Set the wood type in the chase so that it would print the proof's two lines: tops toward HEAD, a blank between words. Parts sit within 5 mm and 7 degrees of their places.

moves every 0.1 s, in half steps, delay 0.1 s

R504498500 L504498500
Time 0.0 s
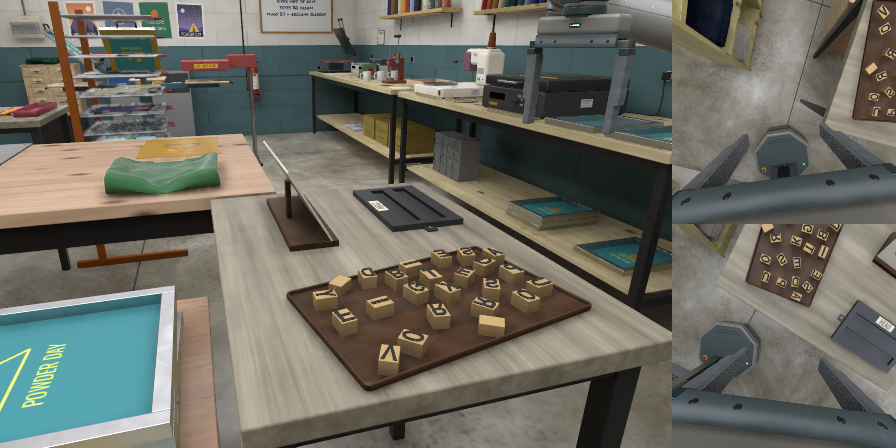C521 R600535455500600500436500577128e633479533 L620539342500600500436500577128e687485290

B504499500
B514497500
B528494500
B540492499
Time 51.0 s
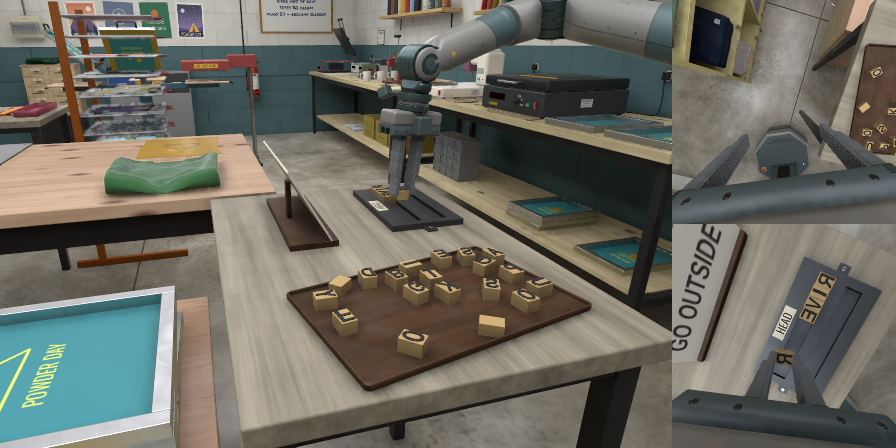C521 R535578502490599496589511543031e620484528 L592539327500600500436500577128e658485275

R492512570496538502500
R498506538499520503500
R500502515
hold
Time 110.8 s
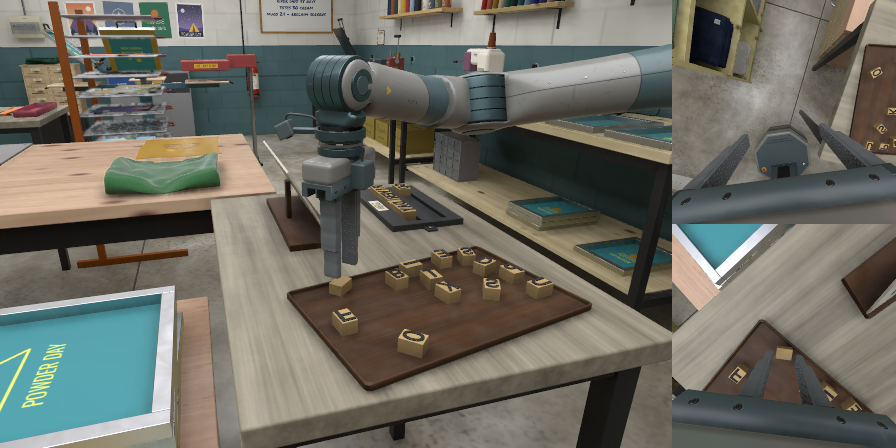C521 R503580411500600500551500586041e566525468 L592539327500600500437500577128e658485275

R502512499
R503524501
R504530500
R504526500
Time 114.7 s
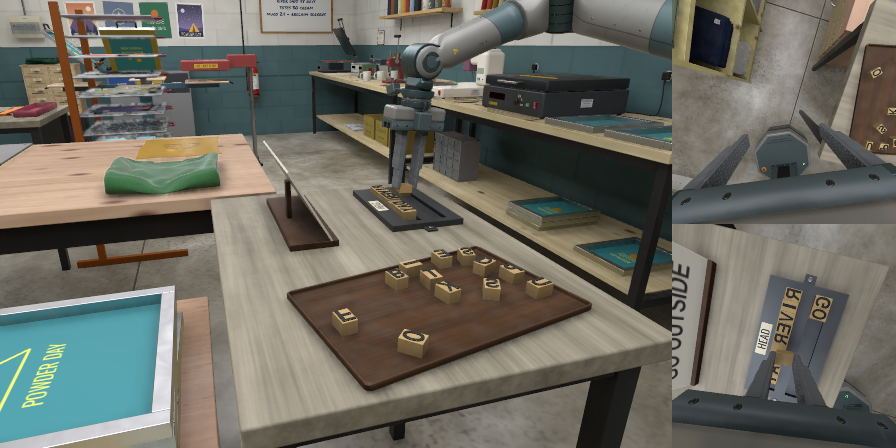C521 R541577514489599497593511535031e629480530 L592539327500600500436500577128e658485275

R523514571499512503500e521506509
R513508538500508500500e507512506
hold
R503498503
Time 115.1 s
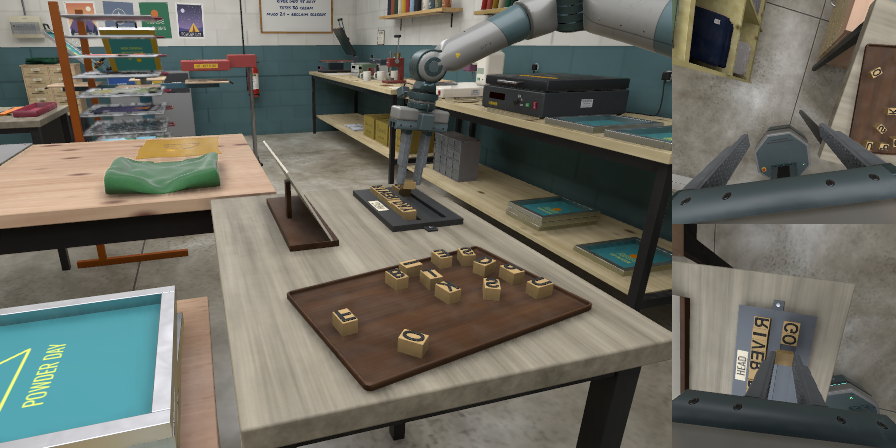C521 R545580526488599496595512527031e632481532 L592539327500600500436500577128e658485275

hold
hold
R502508499
R501518502
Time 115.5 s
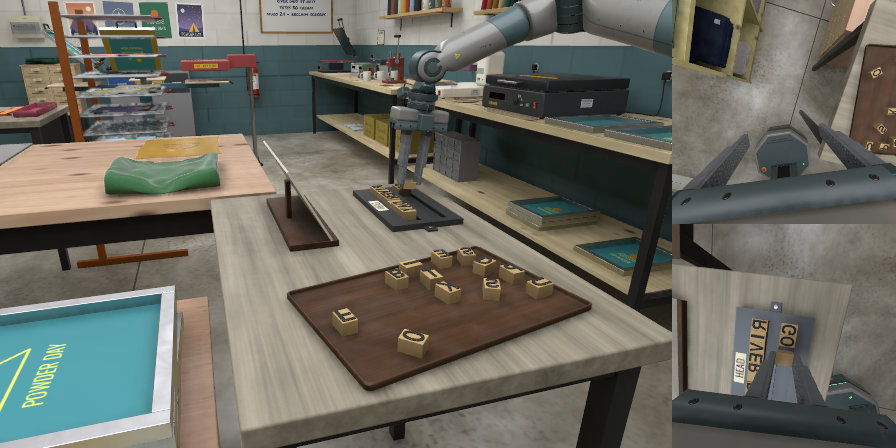C521 R545580526489599497596512527031e632481532 L592539327500600500436500577128e658485275

R501524502
R503520503
R505512502
R510504503
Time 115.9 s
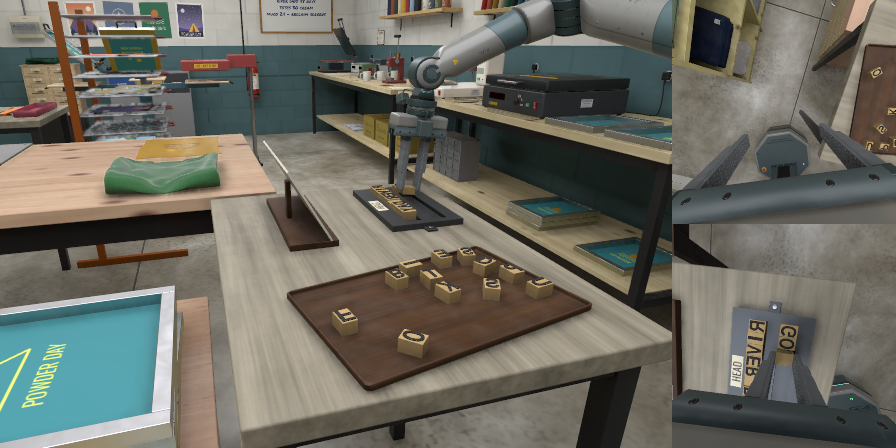C521 R545584527489599497596512527031e631482532 L592539327500600500436500577128e658485275

R509502501503500492500
R504502500505500485500
R503506501505500481500
R500508504504500483500
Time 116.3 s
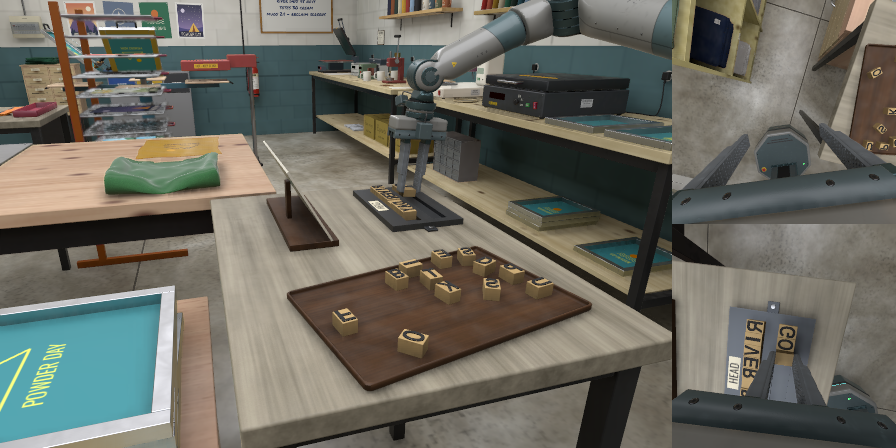C521 R545585527494600498596506527031e626483530 L592539327500600500436500577128e659485275

R500508506503500490500
R500504504502500495510
hold
R503498501
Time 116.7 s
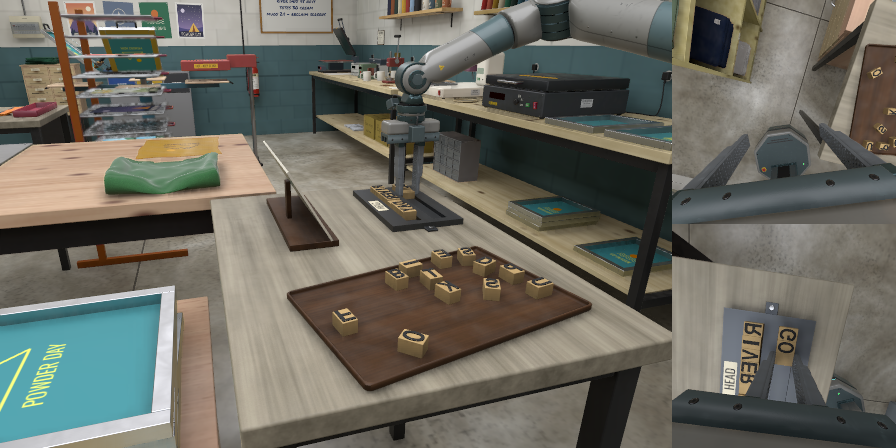C521 R545587528500600500596500527041e623484529 L592539327500600500437500577128e658485275

hold
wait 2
R502476499
R502458495
R499454477501502502500
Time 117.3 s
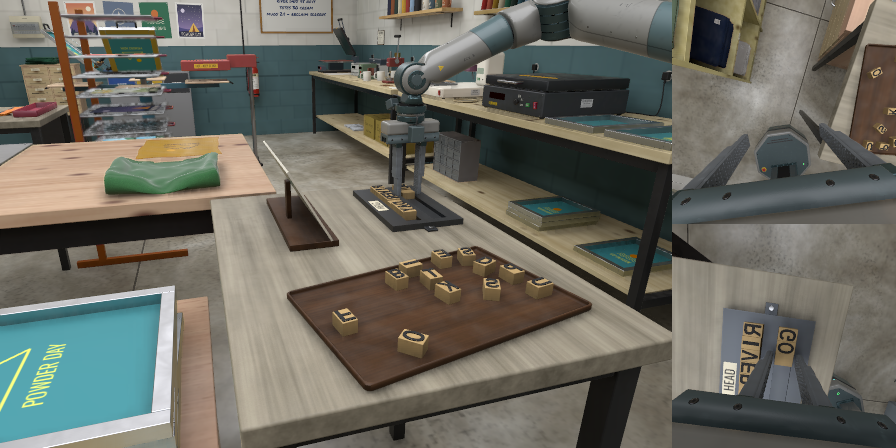C521 R544585528501600500596499527041e623483529 L592539327500600500436500577128e658485275

R497466451501506502500
R493478419500512500500
R487482389500516500500
R484484360498520501500e459516484
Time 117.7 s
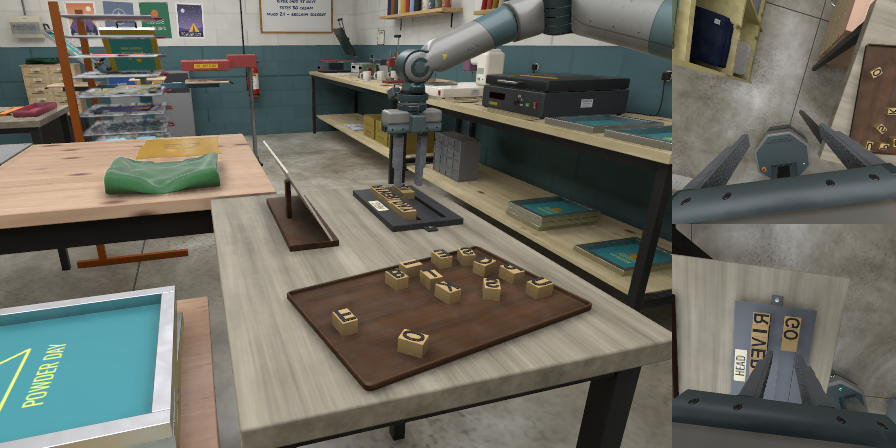C521 R543579518500600501597500523041e622481528 L592539327500600500436500577128e658485275

R481482343498522501500e449528482
R481484333498524501500
R480486331500524500500
R480490331500524500500
